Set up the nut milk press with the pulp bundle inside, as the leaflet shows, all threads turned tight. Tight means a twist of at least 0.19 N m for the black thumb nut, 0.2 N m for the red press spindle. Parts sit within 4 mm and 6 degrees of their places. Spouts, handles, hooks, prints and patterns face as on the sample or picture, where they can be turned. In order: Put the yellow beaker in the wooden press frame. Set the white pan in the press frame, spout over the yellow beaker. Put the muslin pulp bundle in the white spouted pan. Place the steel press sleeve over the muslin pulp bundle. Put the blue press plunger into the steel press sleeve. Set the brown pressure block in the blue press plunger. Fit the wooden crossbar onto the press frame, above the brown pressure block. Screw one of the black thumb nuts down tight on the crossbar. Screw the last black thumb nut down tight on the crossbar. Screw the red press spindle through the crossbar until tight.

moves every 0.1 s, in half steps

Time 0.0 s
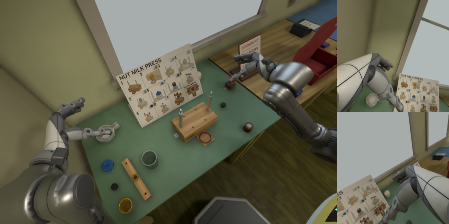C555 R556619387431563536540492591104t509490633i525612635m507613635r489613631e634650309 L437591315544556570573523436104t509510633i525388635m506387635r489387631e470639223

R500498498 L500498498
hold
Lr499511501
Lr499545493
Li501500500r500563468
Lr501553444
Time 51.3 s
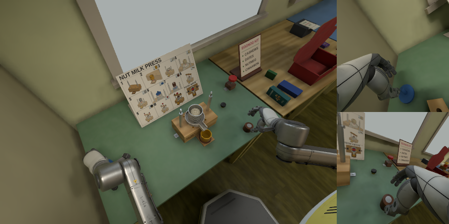C555 R585676354478595521521484596068t512509634i526593635m507593636r489543571e673649293 L407676311478596517578528444040t514478634i526422636m507421635r489457572e490649220

L500508498
hold
hold
L502498498
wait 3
L502498500
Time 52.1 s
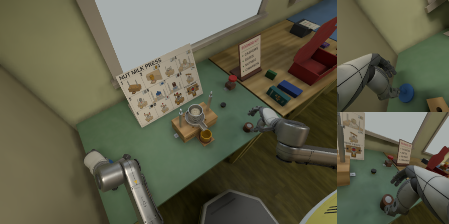C555 R585676354478595521521484596068t512509634i526593635m507593636r489543571e673649293 L407676311477596517578528444040t514478634i526422636m507421635r489457572e491649219

L504498501
hold
L502498500
hold
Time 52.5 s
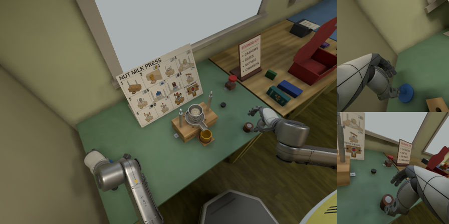C555 R585676354478595521521484596068t512509634i526593635m507593636r489543571e673649293 L407676311477596517578528444040t514478634i526422636m507421635r489457572e491649220

hold
L500510498495500493500t500497500i500505499m500503500
L498522500490500488500t501495500i500506499m500505500
L496530501489500485500i500506500
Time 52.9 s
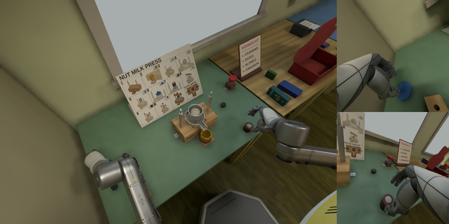C555 R585676354478595521521484596068t512509634i526593635m507593636r489543571e673649293 L407680311483598512579521443033t514474634i526426635m507425635r489457572e489648221

L498532502490500488500t501496500i500504500m500505500
L500532500495500493500t500497500i500504500m500505500
L502528498t500497500i500505500m500505500
L502516498t500497500m500505500
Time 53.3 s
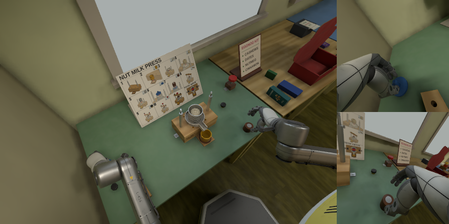C555 R585676354478595521521484596068t512509634i526593635m507593636r489543571e673649293 L407687311488599509580515442023t515471634i526432635m507431635r489457572e487648223

L502506498t501497500i500504500m500505500
L502500498t501496500i500505500m500505500
L502500498i500505500m500505500
Lt501496500i500505500m500505500
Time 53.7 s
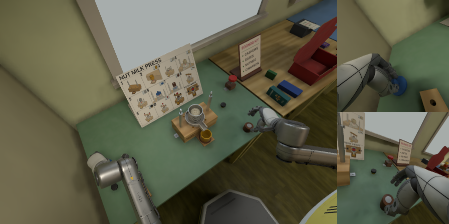C555 R585676354478595521521484596068t512509634i526593635m507593636r489543571e673649293 L407688311487599509580516442013t516467634i526437635m507437635r489457572e488648223

Li500505500m500505500
Lt501496500i500505500m500505500
Lt500501500i500505500m500501500
Lt500497499i499501499m500502499
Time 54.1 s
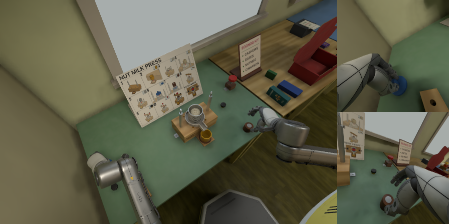C555 R585676354478595521521484596068t512509634i526593635m507593636r489543571e673649293 L407687311487599509580516442009t516466634i526442636m507440636r489457572e488648223

Lt501491497i498503498m499504497r500500498
Lt501486496i498504498m499506497r500500497
Lt501490497i499504498m500504498r500500497
Lt501491498r500500497
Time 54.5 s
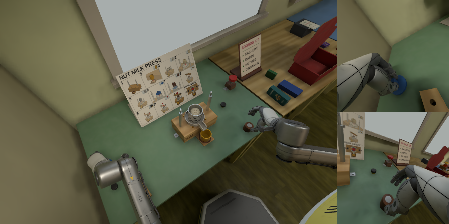C555 R585676354478595521521484596068t512509634i526593635m507593636r489543571e673649293 L407688311487599509580516442007t516464634i525441635m507441635r489457569e488648223

Lt500491498r500500497
L502494498t500491498i499504499r500500497
L504478499t500491498r500500497
L513458499500502500500t500491498r500499497
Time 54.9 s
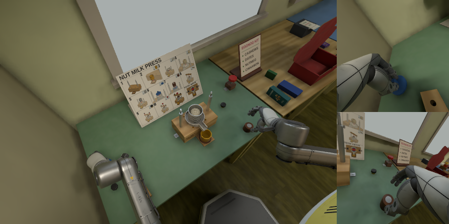C555 R585676354478595521521484596068t512509634i526593635m507593636r489543571e673649293 L407685311487599509580516442007t516464634i526441635m507440635r489457565e488648223

L541448500500506500500t500491497r500499497e498500479
L573450501500512500500t500491497r500499497
L596454502498514500500t500490497i499505498m499505498r500499498
L604458504498514500500t500488497i499506498m499506498
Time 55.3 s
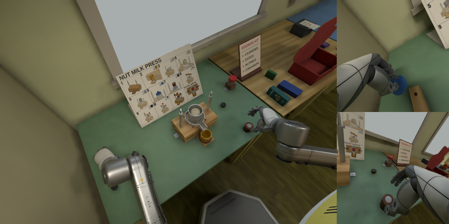C555 R585676354478595521521484596068t512509634i526593635m507593636r489543571e673649293 L423675312488599510575516436007t516464634i526441635m507440635r489455561e490649218

L607462508500514498500t500487496m499506497r500498499
L607464508500516498500t500487496
L608464511498516498500t500486496i498507498m500507497
L608466513498516498500t500486496
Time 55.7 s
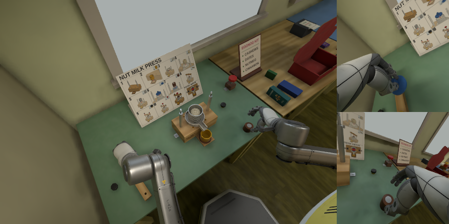C555 R585676354478595521521484596068t512509634i526593635m507593636r489543571e673649293 L445667314489599511568515428006t516464634i526441636m507441635r489453560e498652214

L609466517500516498500t500486496
L609466517500516500500t500486496
L608466521498514500500t500486496
L607466525498514498500t500486496e525508526
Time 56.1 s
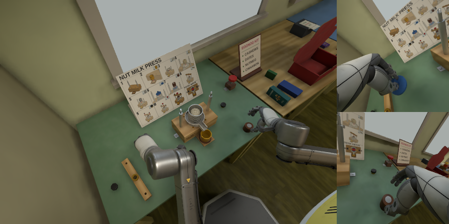C555 R585676354478595521521484596068t512509634i526593635m507593636r489543571e673649293 L467660318490599512560515422006t516464634i526442636m507441635r489453560e505654216

L606466531500516498500t500486495
L603466534500516498500t500486495
L602466540500516498500t500486495e505502546
L599466545500516498500t500486496e485496550
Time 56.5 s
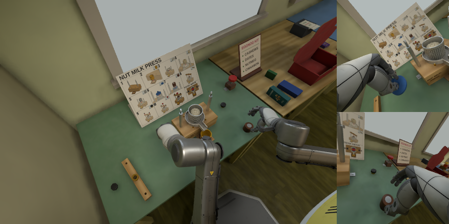C555 R585676354478595521521484596068t512509634i526593635m507593636r489543571e673649293 L489654326492599513551515416006t516464634i526442636m507441635r489453560e510655224

L594466550500516500500t500486496e487494563
L590468558500516498500t500486496e478490575
L584468569500516498500t500486496e476484585
L574470577500516498500t500486496e466476593
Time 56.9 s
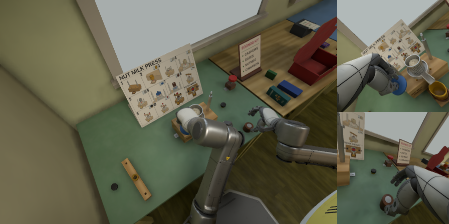C555 R585676354478595521521484596068t512509634i526593635m507593636r489543571e673649293 L507647339493599514541515410006t516464634i526442636m507441635r489453560e505653238

L561474587500514500500t500486495e468470595
L548480590502514500500t499486495e460462594
L532488589502512498500t499486495e469464579
L516500577500510498500t499486496e485472560
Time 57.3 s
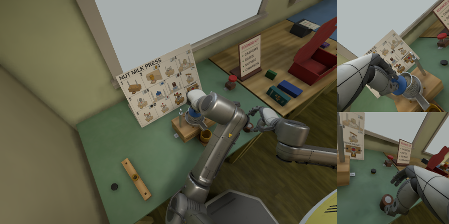C555 R585676355478595521521484596068t512509634i526593635m507593636r489543571e673649293 L516644358494599514533515407006t516464634i526442636m507441635r489453560e498646257

L507516553t499486496
L502526527502502498500t499486496
L498522508t499486495
L498510500t499488496i499506497m499506497
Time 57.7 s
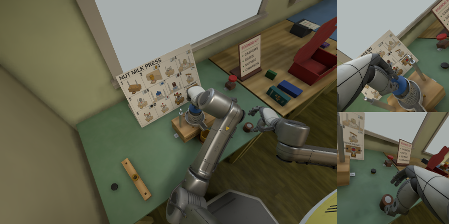C555 R585676354478595521521484596068t512509634i526593635m507593636r489543571e673649293 L517649364495599514532515406006t516464634i526442636m507441635r489453560e499645261

L498504498t498491497i499505498m499505498
Lt498491497
Lt498490497
Lt498490497
Lt498490497
Lt498490497
L499498496t498490497
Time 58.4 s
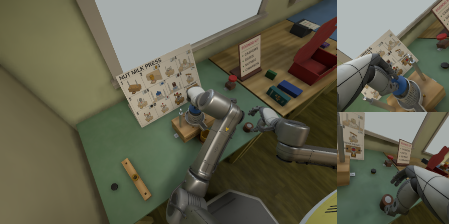C555 R585676354478595521521484596068t512509634i526593635m507593636r489543571e673649293 L517649364495599515532516406007t516464634i526442635m506441635r489453560e499645261

L497498495t498490497
Lt498490497
Lt498490497
Lt498490497
Lt498490497
L500498498498500500500t498490497
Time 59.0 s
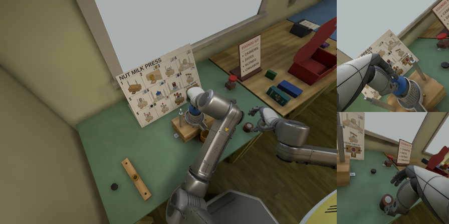C555 R585676354478595521521484596068t512509634i526593635m507593636r489543571e673649293 L516649364495599515532515406007t516464634i526442635m506441635r489453560e499645260

L502500498493500496500t498490497e486490516
L502502498493500496500t497490497e483488515
L500506500t497489497
L500510498t497490497m500504498
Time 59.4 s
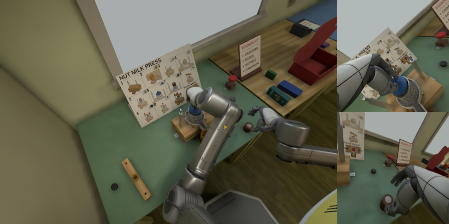C555 R585676355478595521521484596068t512509634i526593635m507593636r489543571e673649293 L516650364497599511532511406007t516464634i526442635m506441635r489453560e497644262

L501510496t497490497
L501510496t497490497
L500510498t497490497
L500510498t497490497
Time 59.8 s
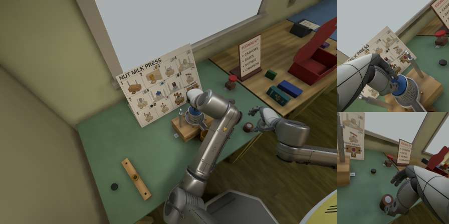C555 R585676354478595521521484596068t512509634i526593635m507593636r489543571e673649293 L517653364497599511532511406007t516464634i526442635m506441635r489453560e497644261

L498510498t497490497
L498510498t497490497
L500510498t497490497
L500510498t497490497
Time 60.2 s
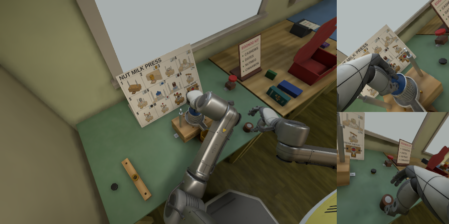C555 R585676354478595521521484596068t512509634i526593635m507593636r489543571e673649293 L516656364497599511532511406007t516464634i526442635m506441635r489453560e497645260

Lt496490497
Lt497489497
Lt497488496m500505498
Lt497487496i499506498m500506498
Rt500502500i500499500m500499500 Lt497488496i499505498m500505498
R498508498t501505500i500496500m500495500 L500502498t499495499i499502499m500502499
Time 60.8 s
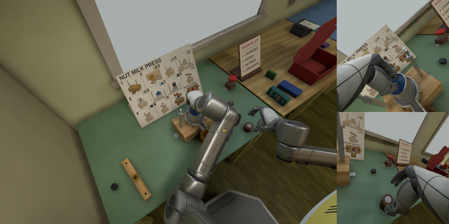C555 R585676354478595521521484596066t512510634i526592635m507592636r489543571e673649293 L516656364497599511532511406006t516464634i526442635m507441635r489453560e497645260

R498522498t501506500i500495500 L500504498t500501500i500499500m499500500
R498532498t501505501i500495500m500495500 Li500499500m500499500
R500536498t501505501i500495500m500495500 Lt500501500i500499500m500499500
R500536498t501504500i500495500m500495500 Lt500501500i500499500m500498500
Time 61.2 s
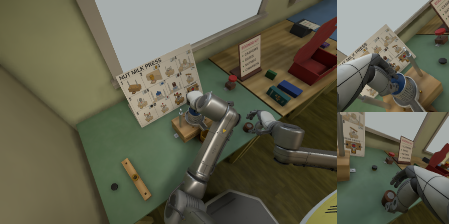C555 R585683354478595521521484596053t513516634i526586635m507585636r489543571e673649291 L517656364497599511532511406010t516466634i526440635m507439635r489453560e497645259

R500530498t501504500i500495500m500494500e502498500 Lt500502500i500497500m500497500
R498520498t501504500i500495500m500494500e501498504 L499488496t499506500i500492500m500492500r500501502
R500510498t501504500i500495500m500494500 L498472498t499508500i500488500m500489500r500502505
R500502498t501504500i500495500m500494500 L500460498t499505500i500491500m500492500r500501506
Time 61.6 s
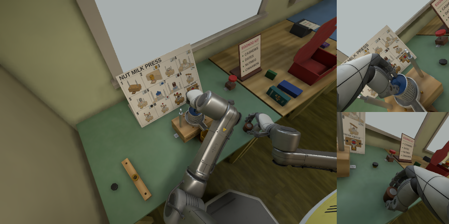C555 R585687354478595521521484596041t514521634i526579635m507578636r489543571e673649291 L516653364497599511532511406026t515472634i526431635m506430635r489455564e497645260

Rt501504500i500495500m500494500 L500460498t500501500r500501506
Rt500499500i500495500m500499500 L501470496t500498500r500501505
Ri500495500m500500499 L500484498r500502504
Ri500495500 L500492498
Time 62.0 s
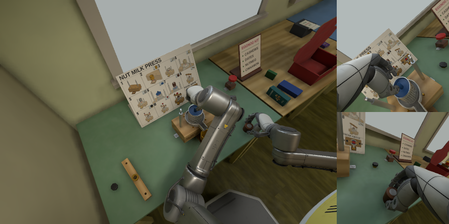C555 R585687354478595521521484596039t514520634i526574636m507576635r489543571e673649291 L517648364497599511532511406027t515471634i526428635m506428635r489457570e497643263

Rt501507499i500498499m500496499 Lt500499500
Rt501514498i499497499m500493499r500500497 L498498498r500500501
Rt501516497i499496498m500493498
Rt501514498i499495499r500500497
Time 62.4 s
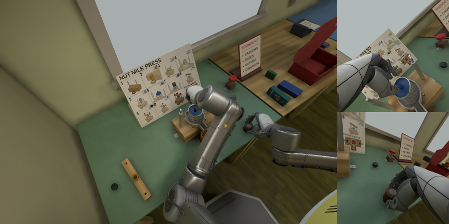C555 R585687354478595521521484596036t514523634i526574635m507575635r489543568e673649291 L516648364497599511532511406026t515471634i526428635m506428635r489457571e497643263

Rt501513498i499494499m500493498r500500497
Rt501513498r500500497
Rt501513498r500500497
Rt501513498r500501497 Lt500501500i500499500m500499500
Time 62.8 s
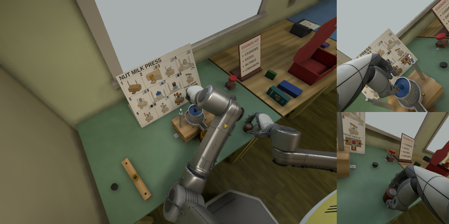C555 R585687354478595521521484596036t514523634i525574636m507575635r489543565e673649291 L516648364497599511532511406026t515471634i526428635m506428635r489457571e497643263

Rt501513498r500501497 L486500487500490500500t499505500i500495500m500495500
Rt501513498r500501497 L471498473500478500500t499508500i500492500m500492500
Rt501513498 L458488465502468502500t498510500i500490500m500490500e501508486
Rt501513498r500501498 L453476461503464503500t498511500i500489500m500489500e500504492
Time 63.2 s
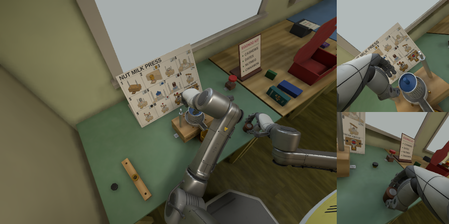C555 R585687354478595521521484596036t514523634i525574636m507575635r489545561e673649291 L510646359495599511548512413045t514480634i526419635m506419635r489457571e498645261

Rt501513498 L448480458503460503500t498511500i500489500m500489500
Rt501513498m499492498r500502499 L446492456502460502500
Rt501513498 L449508452502460502500
Rt501513497 L451518451503460503500
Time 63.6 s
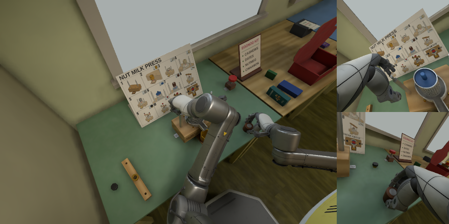C555 R585687354478595521521484596036t514523634i525574636m506575636r489547560e673649291 L499646350491599511570515430063t512489634i526410635m507410635r489457571e499647257

Rt501513497 L453522451505460503500
Rt501513497 L453526451505460503500e507512465
Rt500513498 L454528449503460503500
Rt500513498 L454528449503460503500
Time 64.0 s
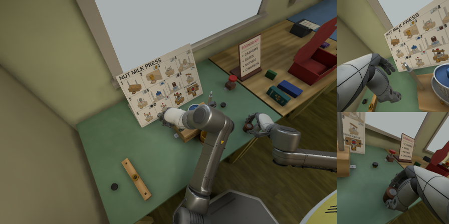C555 R585687354478595521521484596036t514522634i525574636m506575636r489547560e673649291 L489652340486598512587518454063t512489634i526409635m507409635r489457571e501650248

Rt500513498 L457528452506460501500
Rt500513498 L457528452508460502500
R498482498t500513498 L455528450507460504500e511510470
R494460499500498500500t500513498 L455526450505462503500e508508473
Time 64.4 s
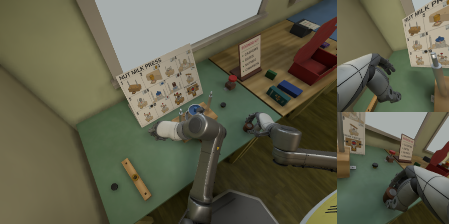C555 R584685354478595521521484596036t514522634i525573635m506574636r489547560e673649291 L479658330481597512596521482063t512489634i526409635m507409635r489457571e505653241

R470444498500494500500t500514498 L455526450508462502500e511506476
R442438496500488500500t500514497 L455526452508460502500e515506477
R420436491500486500500t500515496m500492497 L455526452508460502500e514506481
R410434491500484498500t500514497 L453526451508462502500
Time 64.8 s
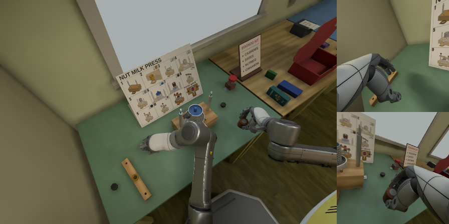C555 R572672354477595519513484598035t514522634i525573635m506574635r489547560e665651297 L469663320477597512597521511063t512489634i526409635m507409635r489457571e508654236

R406434492500484498500t500513498m500493498 L455524450510462502500
R407432495500484500500t500513498e408506550 L455524450510462502500
R408432499500484502500t500514498e407498554 L455522450510462502500
R409434505500482502500t500514497m500493497e405492553 L455522452510462502500
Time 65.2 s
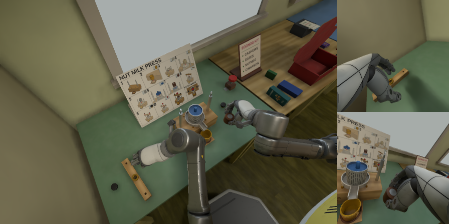C555 R552659353475596516501484599036t514522634i525573635m506574636r489547560e645653307 L459668309473595513590520538063t512489634i526409635m507409635r489457571e511655232

R408436511500484500500t499513498i500495499e405486551 L455522452512462502500
R409438515500484500500t499513498e405478553 L453520451512462502500
R408440521500484502500t499514497e411472553 L451520451510470502500
R408444528500484502500t500516497i499494499m500492498 L451524451506480501500
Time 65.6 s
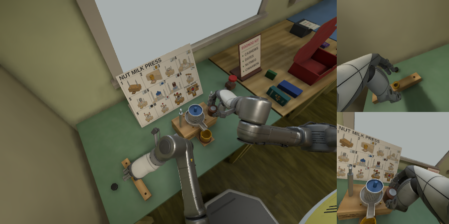C555 R532646357473596512490484598035t514522634i526573635m506574635r489547560e625649317 L449673300469594513578517560063t512489634i526409635m507409635r489457571e512656230

R416454531502488502500t500518496i499493498 L463530462
R426468531t500519496m500491497 L480536477
R448492524t500519496 L494528491
R472516517t500518496 L501512496
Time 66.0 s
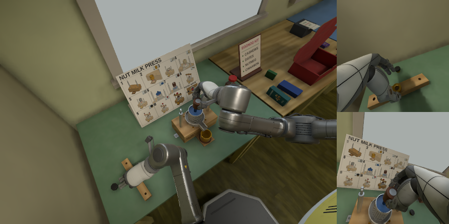C555 R517642363473596512486484598035t514523634i526573635m507574635r489547560e611643324 L444680295469594513577517562063t512489634i526409635m507409635r489457571e512656226

R490522508t500518496
R502512502t500518496
R504504499t499517496m500492497
Rt499513497i499496499m500493498
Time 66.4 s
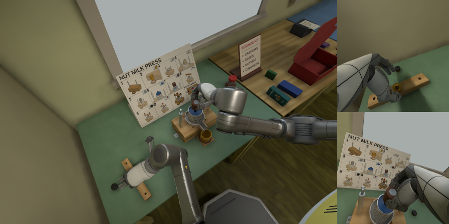C555 R516645363472595512486484598035t514522634i526573635m507574635r489547560e611643323 L444680295468594513577517562063t512489634i526409635m507409635r489457571e512656225

R502498500500500500500t499513497
Rt499513497
R502498498t499513498i499495499
Rt499513498
R504498499t499513498 L504498501
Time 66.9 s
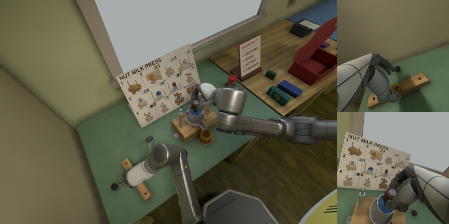C555 R516645364472595512486484598036t514522634i526573635m507574635r489547560e611643323 L444680295468594513577517562063t512489634i526409635m507409635r489457571e512656226

R506498499t499514497 L506498501
Rt499514497e502498509
Rt499513497 Le493500503
Rt499513498
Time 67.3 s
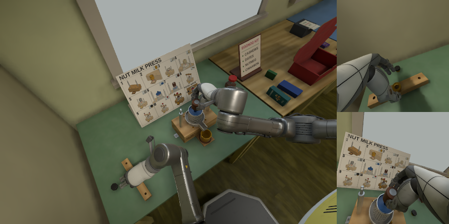C555 R517645364472595512486484598036t514522634i526573635m507574635r489547560e611643324 L445680296468594513577517562063t512489634i526409635m507409635r489457571e512656226

Rt499513498
R500500498498500498500t499513498
R500500500499500496500t499513497
R502502502499500496500t499513497
